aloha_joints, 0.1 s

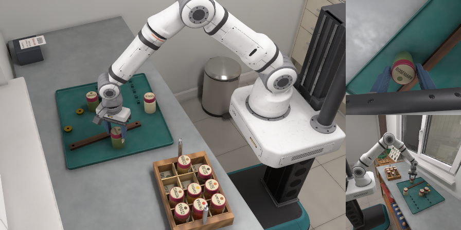R joints 9 42 97 0 41 -60, 618 -91 77, 0 0 -100, 78 -63 0, 49. Torso joints 537. Base. Camera 714 812 1071, -23 -66 -71, -95 32 0
[0.163, 0.739, 1.696, 0.005, 0.710, -1.055, 0.45, 0.537, 0.000, 0.000, 0.000]

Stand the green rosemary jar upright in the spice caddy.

[0.163, 0.741, 1.696, 0.005, 0.709, -1.055, 0.33, 0.537, 0.000, 0.000, 0.000]
